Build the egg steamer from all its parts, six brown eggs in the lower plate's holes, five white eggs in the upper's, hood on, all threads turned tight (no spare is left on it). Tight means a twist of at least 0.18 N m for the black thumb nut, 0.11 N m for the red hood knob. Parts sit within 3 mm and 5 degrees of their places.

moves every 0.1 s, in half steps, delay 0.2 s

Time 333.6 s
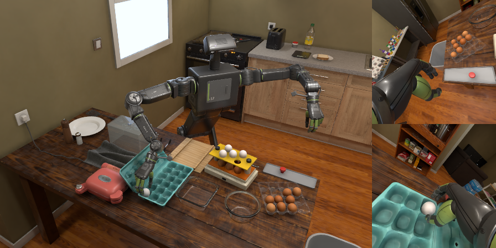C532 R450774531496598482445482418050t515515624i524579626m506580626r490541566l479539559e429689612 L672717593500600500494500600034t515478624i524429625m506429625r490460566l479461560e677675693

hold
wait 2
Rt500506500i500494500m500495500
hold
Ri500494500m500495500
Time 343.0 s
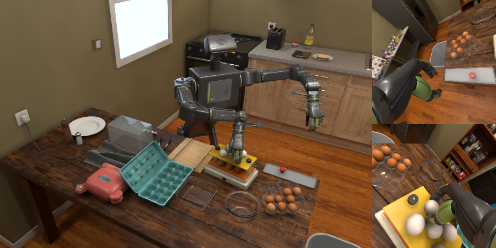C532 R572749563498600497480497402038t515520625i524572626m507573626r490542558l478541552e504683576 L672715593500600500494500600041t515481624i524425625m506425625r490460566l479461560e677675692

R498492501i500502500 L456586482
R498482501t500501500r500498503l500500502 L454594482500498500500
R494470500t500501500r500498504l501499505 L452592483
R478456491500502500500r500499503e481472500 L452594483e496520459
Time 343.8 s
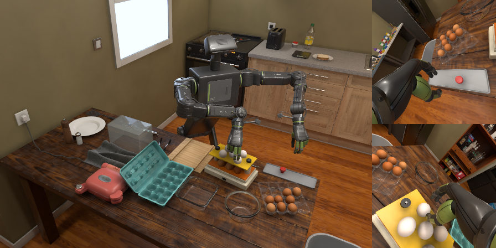C532 R564738559498600498476498403042t515518625i524575626m507575626r490541562l478540557e496677577 L652755585499600500491500600041t515481624i524425625m506425625r490460566l479461560e676684677

R404472449502514499500r500500502e413488513 L463576485
R405472450502514499500r500500502l500500501e419490517 L476552491
R406470450500514500500r500500502e422494520 L487532498497498499500
R415474455500512500500e433498521 L494514500
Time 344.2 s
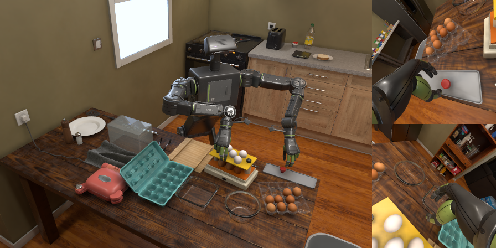C532 R546733549499600499467499406042t515518625i524575626m507575626r490541564l478540559e477674579 L645771581500600501491499600041t515481624i524425625m506425625r490460566l479461560e673692668

R425476460500512500500e450494520
R443482471500508500500 L500496500500500500500
R466490482500504500500
R485494493500502500500
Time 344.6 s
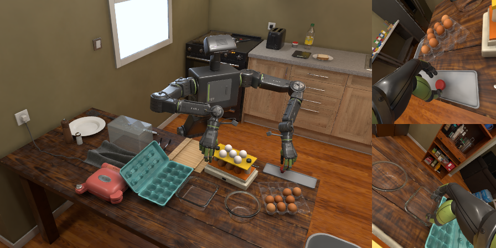C532 R529728540500600500459500409042t515518625i524575626m507575626r490541566l478540559e465673583 L644774581500600500490500600041t515481624i524425625m506425625r490460566l479461560e673693668

L501498502
hold
hold
hold
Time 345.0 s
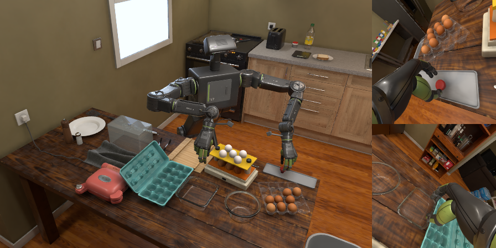C532 R526727538500600500458500409042t515518625i524575626m507575626r490541566l478540559e463673584 L644774581500600500490500600041t515481624i524425625m506425625r490460566l479461560e673693668

hold
R501498502 L498498501
hold
L498498501
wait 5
L499504503
L499512504
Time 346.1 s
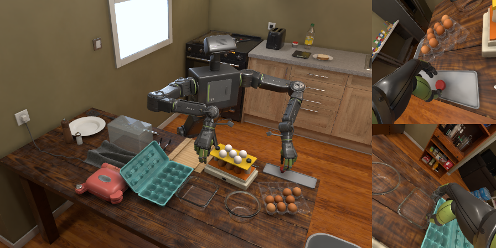C532 R526727538500600500458500409042t515518625i524575626m507575626r490541566l478540559e463673584 L644774581500600500490500600041t515481624i524425625m506425625r490460566l479461560e673693668

L500520506
L498526507
L499524504
L499516503
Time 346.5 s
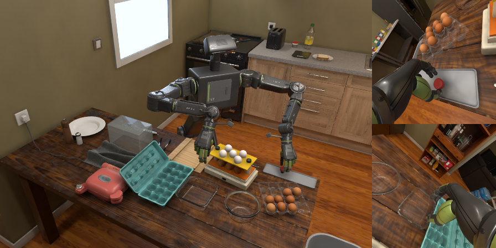C532 R526727538500600500458500409042t515518625i524575626m507575626r490541566l478540559e463673584 L644778581500600500490500600041t515481624i524425625m506425625r490460566l479461560e672696667

L498506501
L498500501
hold
hold
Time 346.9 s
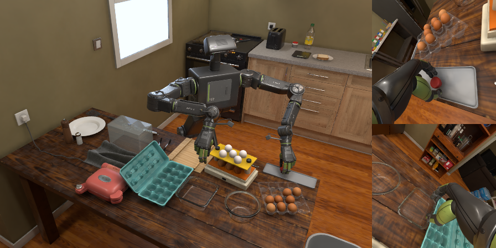C532 R526727538500600500458500409042t515518625i524575626m507575626r490541566l478540559e463673584 L644781581500600500490500600041t515481624i524425625m506425625r490460566l479461560e672697667

Lt500494500i500505500m500505500
hold
Li500505500
Lt500496500i500505500m500505500
Lt500496500i500505500
Lt500499500i500505500m500505500
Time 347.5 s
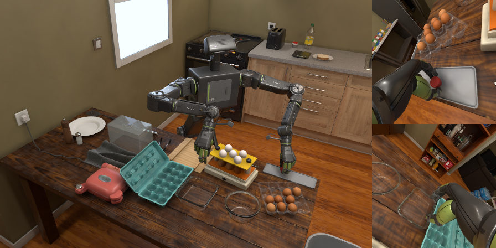C532 R526727538500600500458500409042t515518625i524575626m507575626r490541566l478540559e463673584 L644781581500600500490500600031t515476624i524430625m506429625r490460566l479461560e672697667

Lt500496499i499501499m500501499
Lt501489497i499503498m500503498r500500498l500500498
Lt502482495i499506498m500505498r500500497
Lt502483495i499508498m499507497l500500497
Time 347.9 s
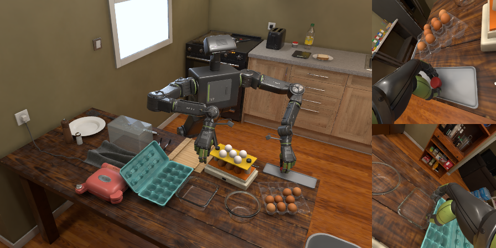C532 R526727538500600500458500409042t515518625i524575626m507575626r490541566l478540559e463673584 L644781581500600500490500600028t515475624i524432625m507432625r490460566l479461559e672697667

Lm499508498r500500497
Lt501485496i499509498r500500497l501500498
Ll501499498
Lr500500497l501499498
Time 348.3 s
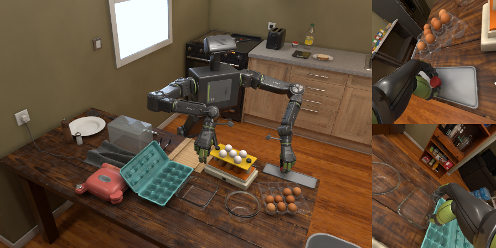C532 R526727538500600500458500409042t515518625i524575626m507575626r490541566l478540559e463673584 L644781581500600500490500600026t515473624i524432625m506432625r490460562l479460556e672697667

hold
R498498501500498500500 L499492503r500500497l500500498
R494496500500492500500 L499478503
R487492498500482500500 L500454500r500499497l500500498
R480488496500472500500 L500428500e507460508
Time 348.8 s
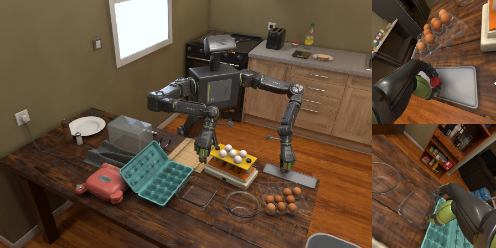C532 R526727538500600500459500409042t515518625i524575626m507575626r490541566l478540559e463673584 L644780582500600500490500600026t515473624i524432625m506432625r490460559l479460554e672696668

R477486495499464498500 L491408503e508450512
R477486493499462498500 L480398503500496500500r499499499l500499499
R475486494500462500500 L459400504500492500500
R474484492498462501500 L437412503502488499500
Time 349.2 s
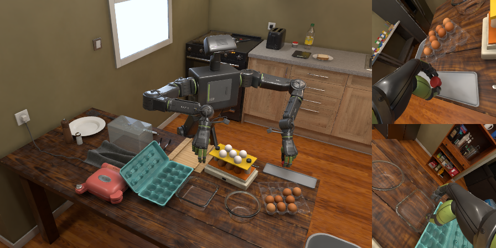C532 R522725536500600500480500402042t515518625i524575626m507575626r490541566l478540559e454674589 L643764581500600500490500599026t515473624i524432625m506432625r491459557l479460552e674687670

R476486491498462501500 L417430503502484499500t500485496r500498499
R477488493499462498500 L404446504500480500500e471474436
R477486493499462498500 L398456504500478500500e463476424
R475486494500462500500 L395460502500478500500e452478415
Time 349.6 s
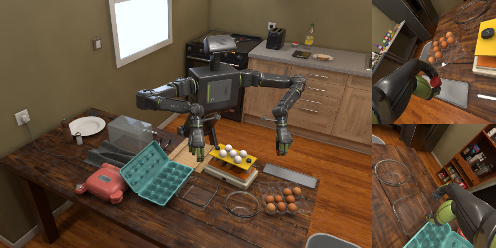C532 R516722534500600500512500401042t515518625i524575626m507575626r490541566l478540559e445676595 L626745582500600500477500597026t515473624i524433625m506432625r490457556l478459551e671681662

R477486493500462500500 L396462504500478500500e445478415
R477486493500462500500 L398462504500478500500e435474415
R477484495500462500500 L396460504500478500500
R477486495500464500500 L398462504500478500500
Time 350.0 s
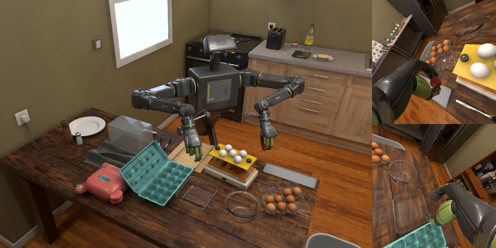C532 R511720532500600500540500408042t515518625i524575626m507575626r490541566l478540559e440677600 L603737582500600500462500592026t514473624i524433625m506432625r490457556l478459551e659676644

R482488496500470500500 L398462506500478500500
R489490498498476501500 L398462506501478502500e399476433
R496492499498486501500 L398462506501480502500
L396460504500480500500e390474451
